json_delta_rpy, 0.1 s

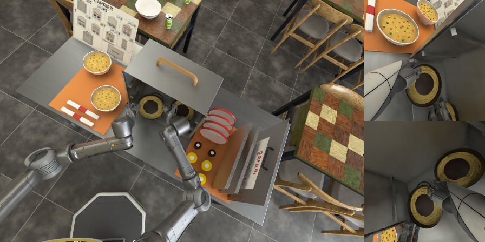R 713 -293 137, 34 86 -37, 54 -50 -68, 37, tips 30 104 101, 29 155 105, 4 161 114, -17 150 112. L 710 -260 137, 42 -83 -37, -48 -55 68, 39, tips 30 -104 101, 29 -155 105, 4 -165 110, -17 -151 111. Base. Camera 312 -280 1077, 33 -16 -93, -1 -99 17

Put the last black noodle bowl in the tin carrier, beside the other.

{"right": {"position": {"x": -11.7, "y": 4.6, "z": -1.2}, "rotation": {"roll": 0.0, "pitch": 0.1, "yaw": -2.1}, "grip": 0.38, "middle": {"middle_x": -0.2, "middle_y": 1.0, "middle_z": -0.4}, "ring": {"ring_x": -0.9, "ring_y": 2.6, "ring_z": -3.2}}, "left": {"position": {"x": -11.3, "y": 1.5, "z": -1.1}, "rotation": {"roll": 0.0, "pitch": -0.2, "yaw": -2.4}, "grip": 0.38, "middle": {"middle_x": 0.5, "middle_y": -0.1, "middle_z": 1.1}, "ring": {"ring_x": -0.4, "ring_y": -2.1, "ring_z": -2.4}}}
